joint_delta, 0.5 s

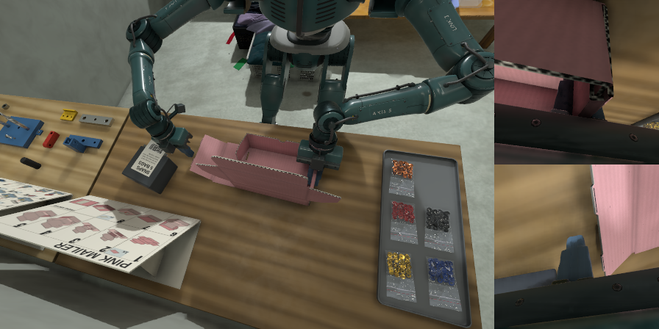R joints 69 54 -73 86 -91 83 -150, 507 -291 36, 0 21 -98, 2 98 21, 0. L joints 76 36 -92 105 51 -75 73, 515 116 27, 44 -1 -90, 3 100 0, 9. Torso joints 317. Base. Camera 781 97 702, -37 -25 -90, -27 95 -16

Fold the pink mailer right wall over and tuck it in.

R501500500503500502503500 L492499493499491506505498 B500500500
